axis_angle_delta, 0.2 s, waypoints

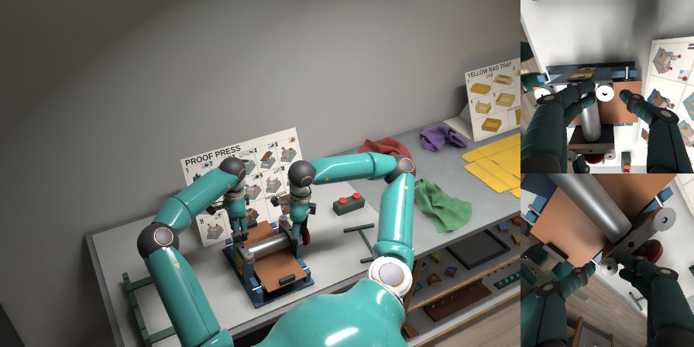R 383 -174 164, 1 -1 -100, 67 -74 1, 33, tips 0 -26 145, 12 24 146, -12 25 146. L 495 -31 163, -1 -1 -100, 98 -22 0, 34, tips 0 26 145, 12 -25 147, -12 -25 146. Base. Camera -372 443 1177, 65 -42 -63, -54 -84 0

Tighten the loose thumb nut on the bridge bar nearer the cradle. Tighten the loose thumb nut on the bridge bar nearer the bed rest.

right position: -0.1 -0.1 0.0; rotation: 0.00 0.00 1.00 29.5; gripper: 3.3; thumb: 0.0 0.0 0.0; index: 0.0 0.1 0.0; middle: 0.0 0.0 0.0
left position: 0.0 0.2 0.0; rotation: 0.02 -0.01 1.00 29.5; gripper: 3.4; thumb: 0.0 0.0 0.0; index: 0.0 0.1 0.0; middle: 0.0 0.1 0.0
base: 0.0 0.0 0.0
